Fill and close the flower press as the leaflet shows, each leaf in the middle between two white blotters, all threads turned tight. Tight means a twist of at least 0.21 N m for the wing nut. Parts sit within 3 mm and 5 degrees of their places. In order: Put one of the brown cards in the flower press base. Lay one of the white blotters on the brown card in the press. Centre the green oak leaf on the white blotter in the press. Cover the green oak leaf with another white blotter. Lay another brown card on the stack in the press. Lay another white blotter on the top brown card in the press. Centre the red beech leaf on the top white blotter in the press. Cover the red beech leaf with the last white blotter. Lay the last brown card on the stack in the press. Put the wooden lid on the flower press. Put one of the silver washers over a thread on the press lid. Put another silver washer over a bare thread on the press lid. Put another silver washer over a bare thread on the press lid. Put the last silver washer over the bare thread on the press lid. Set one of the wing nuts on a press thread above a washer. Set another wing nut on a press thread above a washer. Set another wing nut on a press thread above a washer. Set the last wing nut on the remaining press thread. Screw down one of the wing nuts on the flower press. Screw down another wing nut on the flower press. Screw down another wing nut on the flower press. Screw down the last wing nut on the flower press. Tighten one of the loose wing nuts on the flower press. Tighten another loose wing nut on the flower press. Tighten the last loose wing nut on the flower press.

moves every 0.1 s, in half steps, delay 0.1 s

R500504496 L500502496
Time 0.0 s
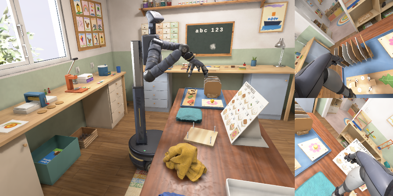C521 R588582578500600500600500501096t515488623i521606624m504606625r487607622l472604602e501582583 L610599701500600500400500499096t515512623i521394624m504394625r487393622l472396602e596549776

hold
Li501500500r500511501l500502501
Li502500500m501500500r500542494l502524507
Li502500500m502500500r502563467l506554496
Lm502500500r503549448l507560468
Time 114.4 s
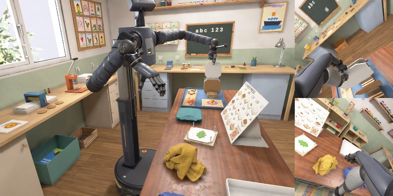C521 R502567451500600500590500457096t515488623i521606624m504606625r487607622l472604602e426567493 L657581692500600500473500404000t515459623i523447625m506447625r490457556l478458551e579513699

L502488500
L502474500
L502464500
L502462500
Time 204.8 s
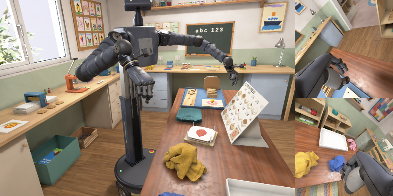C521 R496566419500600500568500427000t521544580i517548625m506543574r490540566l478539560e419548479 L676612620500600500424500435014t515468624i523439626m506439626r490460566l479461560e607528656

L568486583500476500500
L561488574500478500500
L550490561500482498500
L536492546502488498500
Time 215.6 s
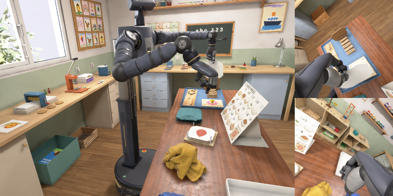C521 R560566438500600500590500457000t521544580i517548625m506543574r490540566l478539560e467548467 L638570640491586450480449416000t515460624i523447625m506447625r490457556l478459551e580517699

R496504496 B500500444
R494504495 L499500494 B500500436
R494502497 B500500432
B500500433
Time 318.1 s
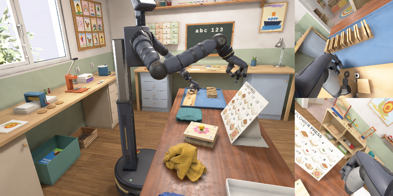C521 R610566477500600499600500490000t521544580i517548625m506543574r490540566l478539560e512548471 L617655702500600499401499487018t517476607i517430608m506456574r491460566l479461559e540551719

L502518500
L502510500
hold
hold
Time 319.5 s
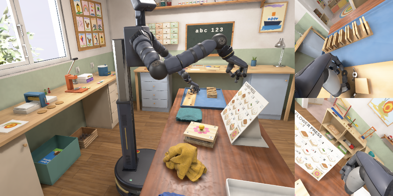C521 R610566476500600499600500490000t521544580i517548625m506543574r490540566l478539560e512548471 L617658702500600500401500488007t517470607i518438608m506457574r491460566l479461559e540554718

Lt501498498i501503498m500500498r500499498l500500499
Lt501497498i501504498m500500497r500500497l500500497
Lm500500497l501500497
L502506498m500500497r500500497
Lt500497498m500500497r500500497l501499498
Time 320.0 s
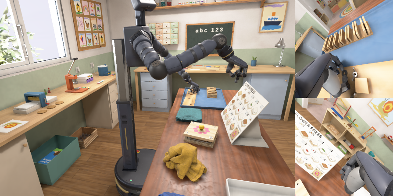C521 R610566476500600499600500490000t521544580i517548625m506543574r490540566l478539560e512548471 L617658702500600500401500488007t518469607i518438608m506456571r491460563l479461557e540554718

L502502498m500500497l500500498
L502496498m500500497r499500497l500500498
L502490500
L502486500m500500497r500499498l500499499
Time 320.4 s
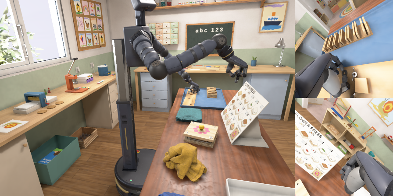C521 R610566477500600499600500490000t521544580i517548625m506543574r490540566l478539560e512548471 L617658702500600500401500488007t518469606i518438608m507456567r490460560l479461554e540553718

L502484500t500498499m500499498l500499499
L502480500t499499499i500503498m500499500r500498500
L502472500i500503499m500500502l500499501e500470516
L502460500t500499499r499500501l500500501
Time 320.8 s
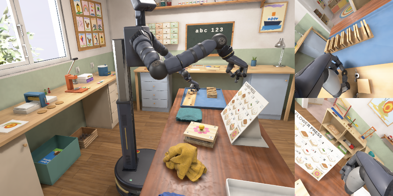C521 R610566476500600499600500490000t521544580i517548625m506543574r490540566l478539560e512548471 L617654702500600500401500488007t518469607i518438608m507456565r490459558l479460553e539550720

L502456500r500500501
L500464500
L500478498
hold
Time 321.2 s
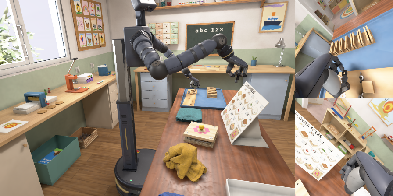C521 R610566477500600499600500490000t521544580i517548625m506543574r490540566l478539560e512548471 L617645702500600500401500488007t518469607i518438608m507456567r490458560l478460554e538544724

hold
hold
hold
L503498474500504500500
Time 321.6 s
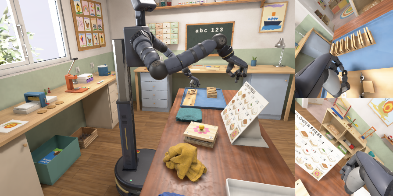C521 R610566477500600499600500490000t521544580i517548625m506543574r490540566l478539560e512548471 L617644702500600500401500488007t518469607i518438608m507456567r490458560l478460554e538543724

L501496444500510500500
L498494413500516500500
L496492397500518502500e519504486
L497490387500518500500e526506480
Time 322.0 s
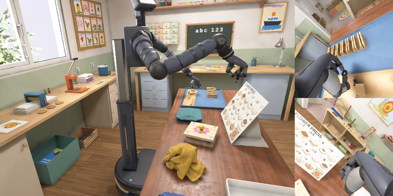C521 R610566477500600499600500490000t521544580i517548625m506543574r490540566l478539560e512548471 L617643692500600500400500494007t518469607i518438608m507456567r490458560l478460554e539544723

L497490387500520500500e528510477
L495492387500520500500e529514475
L497490387500520500500e533514469
L495490387500520502500e536514465
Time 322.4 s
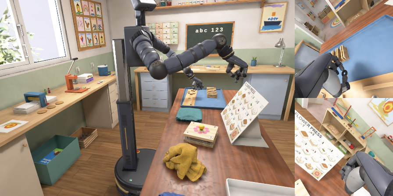C521 R610566476500600499600500490000t521544580i517548625m506543574r490540566l478539560e512548471 L616640668500600500400500509007t518469607i518438608m507456567r490458560l478460554e545546718

L497490389500518502500e538514462
L498492399500516500500e536512461
L496494413500516500500
L498496436500512500500
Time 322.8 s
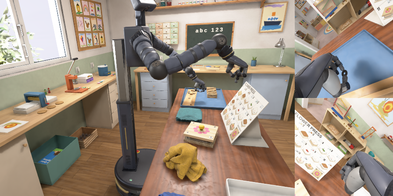C521 R610566476500600499600500490000t521544580i517548625m506543574r490540566l478539560e512548471 L614637645499600500402499522007t518469607i518438608m507456567r490458560l478460554e553550710

L500498456500508500500t499499499i501504498m500500501r500500501l500500501
L500500478
hold
hold
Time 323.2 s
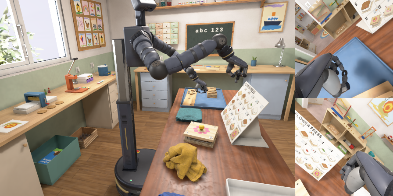C521 R610566476500600499600500490000t521544580i517548625m506543574r490540566l478539560e512548471 L614636635500600500404499528007t518469607i518438608m507456568r490458560l478460555e557552705

hold
B500500497
B500500489
B500500476
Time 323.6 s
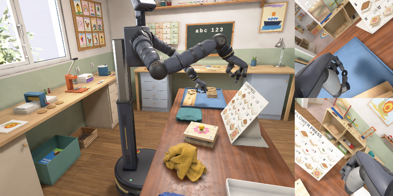C521 R609566476500600499599500490000t521544580i517548625m506543574r490540566l478539560e512548471 L614636634499600500404499529007t517469607i518438608m507456568r490458561l478460555e557552705

R500504496 L502502496 B500500463
R501504494 B500500452
L507502493 B500500443
R513506493 B500500435
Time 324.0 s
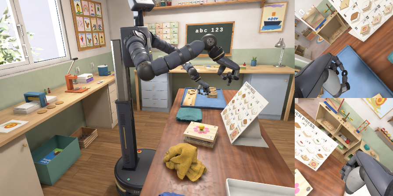C521 R592566461500600499598499478000t521544580i517548625m506543574r490540566l478539560e500548468 L616635618500600500408500540007t517469607i518438608m507456568r490458561l478460555e567552696

B500500428
B500500423
L500504498500502500500 B500500421
B501500421
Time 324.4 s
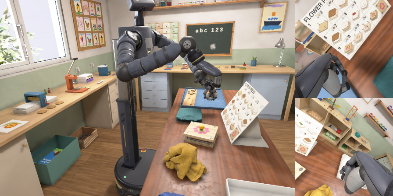C521 R562567439499600500591500458000t521544580i517548625m506543574r490540566l478539560e473549467 L618636587499600500419499558007t517469607i518438608m507456568r490458561l478460555e585552674

R488500503 B500500423
B499500428
B499500434
B500500443
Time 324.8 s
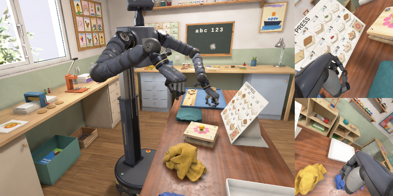C521 R522566424500600500579500439000t521544580i517548625m506543574r490540566l478539560e440548471 L610636556500600500434500576007t517469607i518438608m507456568r490458561l478460555e598552650

L506506501 B500500452
B500500463
R508502503 L506504503 B500500475
R504500504 B500500488
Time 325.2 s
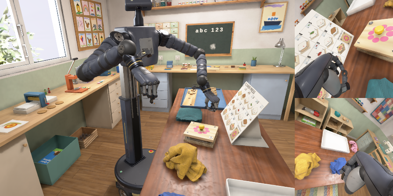C521 R499567420500600500570500429000t521544580i517548625m506543574r490540566l478539560e421548478 L603636539500600501445499584007t517469607i518438608m507456568r490458561l478460555e604552631

R504500504 L502500504
hold
hold
L502504500
